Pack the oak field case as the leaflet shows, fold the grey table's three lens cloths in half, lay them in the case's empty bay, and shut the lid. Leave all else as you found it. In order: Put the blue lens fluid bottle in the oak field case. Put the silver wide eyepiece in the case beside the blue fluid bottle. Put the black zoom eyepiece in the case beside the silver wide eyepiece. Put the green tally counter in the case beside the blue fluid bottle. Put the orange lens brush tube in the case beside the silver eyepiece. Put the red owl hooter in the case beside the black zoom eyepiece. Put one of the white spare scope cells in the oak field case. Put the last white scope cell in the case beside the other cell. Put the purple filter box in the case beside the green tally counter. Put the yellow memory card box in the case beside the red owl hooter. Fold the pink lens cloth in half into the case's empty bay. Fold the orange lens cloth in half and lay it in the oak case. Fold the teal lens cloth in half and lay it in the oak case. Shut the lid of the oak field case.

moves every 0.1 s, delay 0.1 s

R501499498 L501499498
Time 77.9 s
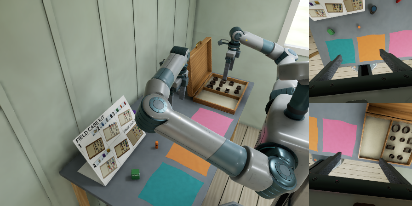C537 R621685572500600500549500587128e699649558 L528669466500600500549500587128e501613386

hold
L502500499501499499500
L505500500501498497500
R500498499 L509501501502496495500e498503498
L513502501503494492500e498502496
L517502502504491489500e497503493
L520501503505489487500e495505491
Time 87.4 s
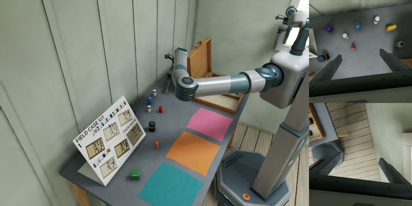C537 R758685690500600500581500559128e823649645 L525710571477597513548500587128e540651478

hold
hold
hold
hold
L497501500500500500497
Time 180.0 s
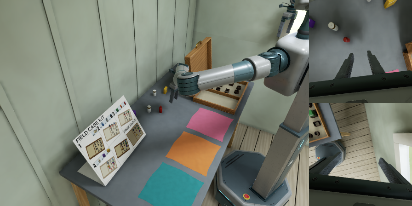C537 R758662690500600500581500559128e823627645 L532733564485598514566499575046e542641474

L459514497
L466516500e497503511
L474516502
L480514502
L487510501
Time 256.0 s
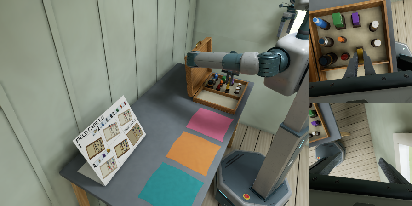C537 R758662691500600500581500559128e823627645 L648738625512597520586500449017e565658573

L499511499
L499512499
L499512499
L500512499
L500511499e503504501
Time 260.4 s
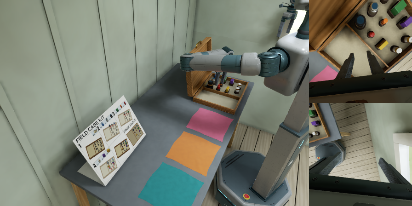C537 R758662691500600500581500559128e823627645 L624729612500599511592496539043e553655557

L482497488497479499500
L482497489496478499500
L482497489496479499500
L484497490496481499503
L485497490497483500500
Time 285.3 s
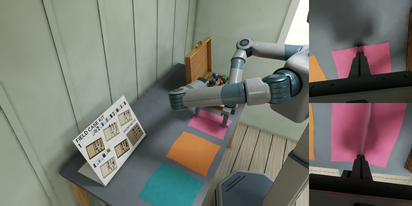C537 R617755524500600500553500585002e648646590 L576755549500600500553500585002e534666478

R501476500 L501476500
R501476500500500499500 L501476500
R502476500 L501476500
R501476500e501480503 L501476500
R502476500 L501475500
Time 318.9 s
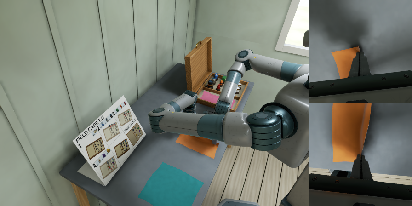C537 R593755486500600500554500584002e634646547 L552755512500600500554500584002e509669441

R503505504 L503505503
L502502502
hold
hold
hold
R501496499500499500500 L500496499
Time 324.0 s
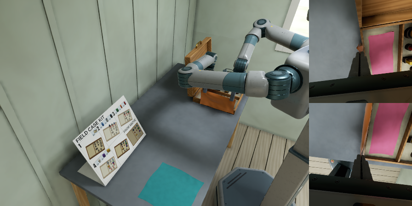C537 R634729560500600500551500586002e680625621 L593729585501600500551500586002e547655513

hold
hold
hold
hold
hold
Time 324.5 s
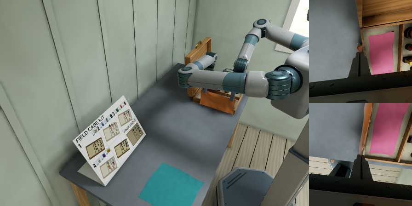C537 R634728560500600500551500586002e680625621 L592729585501600500551500586002e547655513

hold
hold
hold
hold
hold
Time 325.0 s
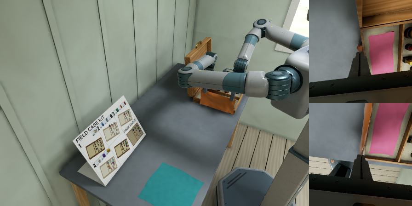C537 R634728560500600500551500586002e680625621 L592729585501600500551500586002e547655513

hold
hold
hold
hold
hold
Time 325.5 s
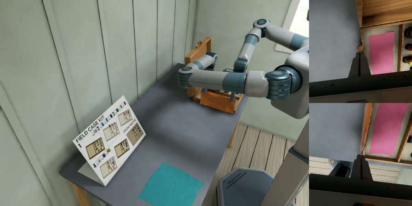C537 R634728560500600500551500586002e680625621 L592729585501600500551500586002e547655513

hold
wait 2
R501500501 L501500501
R501502503 L501501503
R502504507 L502504506
R502506510 L502506509
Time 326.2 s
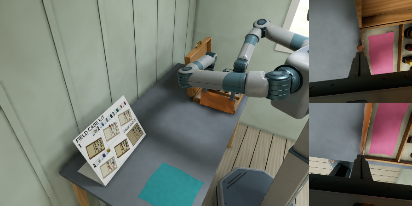C537 R634729560500600500551500586002e680625621 L593729585501600500551500586002e547655513

R503508514 L502508513
R503510517 L503510517
R504511519 L504511519500499501500
R505511520 L505511521
R506510521499499501500 L506509521
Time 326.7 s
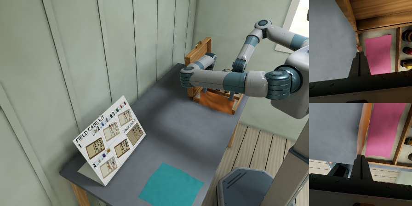C537 R635733567500600500551500586002e684627623 L593733591500600499551500586002e551657518

R507509522 L507508521500500501500
R509507522 L508507521499500501500
R510507521499500501500 L509506521499500502500
R511506521498500501500 L510506521499500502500
R511507520497500502500 L511507520498500502500
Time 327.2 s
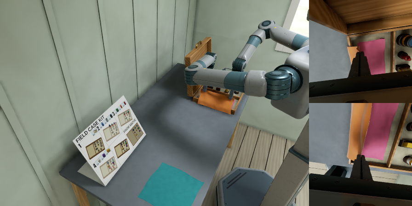C537 R638737576499600499550502586002e693629627 L596737601499600498550502586002e558659526

R510509519497500502500 L511509519498500502500
R510511518497500502500 L510510518497500502500
R510512518497500502500 L510512517497500502500
R510513516497500502500e523509506 L509513516497500502500
R510515515497500502500e521510505 L509515515497500502500
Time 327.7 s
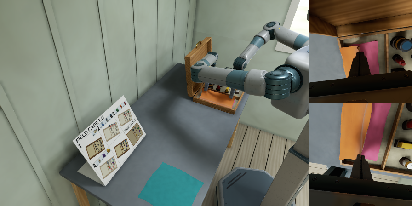C537 R642741584496600494550507586002e704632631 L600741609497600493550507586002e568661535

R509516514497500502500e518509504 L509515514498500503500
R508516514497500502500 L508516512498500503500
R507515513497500502500 L507514512498500502500
R507514511497500502500 L506513510497500502500
R506513509 L506512509
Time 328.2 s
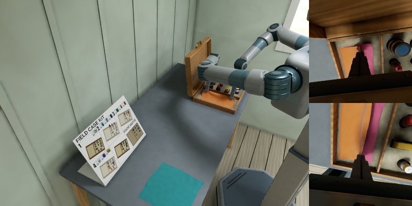C537 R645748591494599489550513586002e712636633 L604748615494599489550513586002e579664542

R506511508498500502500 L505511507498500502500
R504509507 L505509506
R503507505498500501500 L504507505499500501500
R503506503 L503505504499500501500
R502504502 L502504502
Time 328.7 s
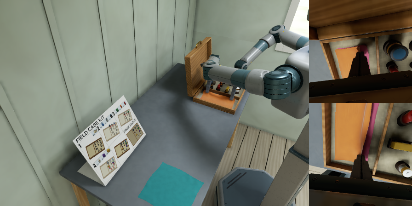C537 R648752594492599486549516585002e717639634 L606752618492599486549516585002e588666547

L501502501
R501501500 L501501500
hold
hold
R500499499
hold
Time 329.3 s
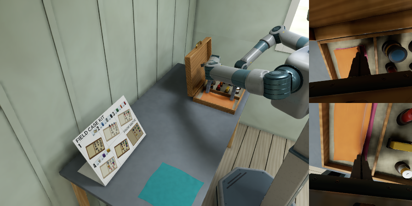C537 R648754595492599486549517585002e719640634 L606754619491599486549517585002e591666548

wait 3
R499499498 L499498497
hold
hold
L499499498499500500500
hold
hold
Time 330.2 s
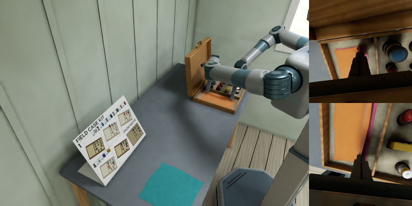C537 R648754595492599486549517585002e718641634 L606753619491599485549517585002e591666548

hold
R499499498500500500510 L500499498501500500510
hold
hold
R500499499 L500498498500500500500
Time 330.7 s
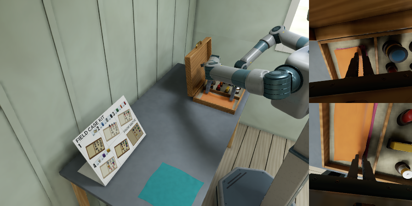C537 R648754595492599485549517585012e718641634 L606754619491599485549517585012e591666548

R501499499500500500508 L500498499500500500508
hold
hold
R500496499 L500497499
R500494500 L501494499
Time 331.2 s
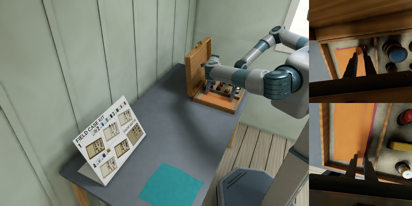C537 R648754595491599485549517585020e718641634 L606753619491599485549517585020e591666548

R500491501 L501492500
R501491501 L501490500e502493502
R502488501502500499500 L501488500502500499500e496491502
R502484501503500498500 L501483501503500499500e492490499
R500477499505500498500 L500478499504500497500e483490494
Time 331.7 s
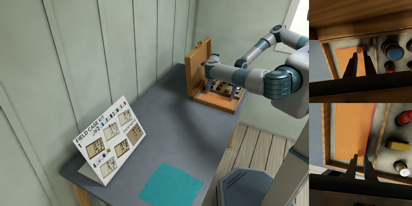C537 R648751595492599486549517585020e719639634 L607751620492599486550517585020e591664549

R498471496506500497507 L499472496506500496507
R494470487507500496500 L494470488507500496500
R488472477508500495504 L489472478508500495511
R484478467507500495500 L483477468507500496500
R481484460506500496503e447490486 L480483461506500496503
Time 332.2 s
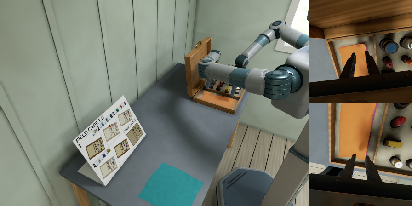C537 R647740593496600494550507586031e713631633 L605741617496600494550507586031e577660542

R481490456504501497500e449495485 L480489457504501497500
R481495455503501498503 L481495455502501498503
R482498454 L482498454
R482500453 L482500454
R482501453 L482501453e471500463
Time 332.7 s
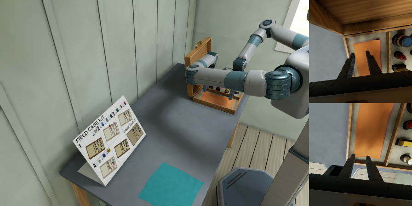C537 R639736576500600500551500586037e692628627 L597736601499600501551500586037e558660525

R482502452500501501505 L482502453499501499505e473499463
R482502453 L483502453
R482501453500501501503 L483501453499501499503
R482501453 L483502454
R483501454e462510472 L483501454499501500500
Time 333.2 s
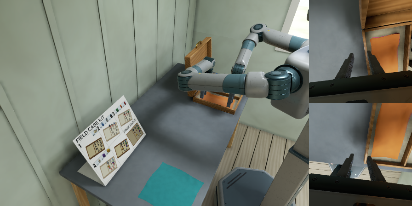C537 R632737559500600501552499586045e675633618 L590737584500600501552499586045e546659509

R484501456499501500500e465507473 L484501457
R485501459499501500503e469508474 L485501460500501500504
R487501464 L487501465
R488500468 L489500470
R491501474 L492500474
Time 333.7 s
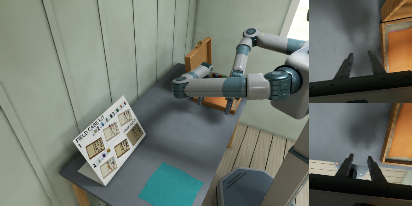C537 R623738539500600500553500585048e660636607 L582738565500600501553499585049e538659492

R493501478 L494500478
R495500483 L495500483
R496500487 L496500488
R498499492 L498500492
L500499496
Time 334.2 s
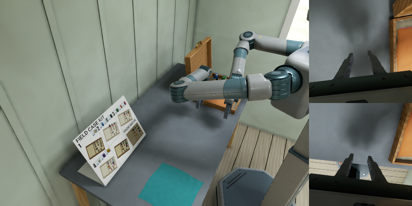C537 R620738531500600500553500585048e654638601 L579738556500600501553499585049e535659484

R501499498
hold
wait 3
R502500500 L502499501
hold
R503500501
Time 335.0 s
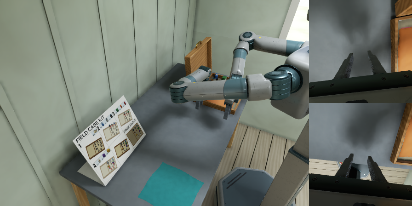C537 R619738529500600500553500585048e653639600 L578738555500600500553499585049e535659483

R502499501
hold
hold
hold
B499502500
B497507500
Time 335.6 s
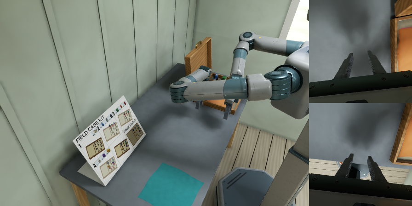C537 R620738530500600500553500585048e653639600 L579738555500600500553499585049e535659483

B493514500
B490521500
B486528500
B483535500
B481541500
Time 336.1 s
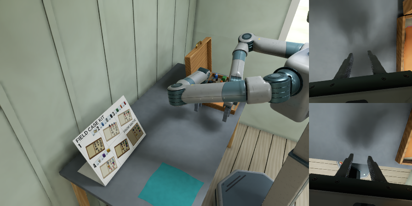C537 R616738522500600500553500585048e649639592 L575738547500600500553500585049e531659475

B479546500
B476550501
B473555501
B471559501
B470562500
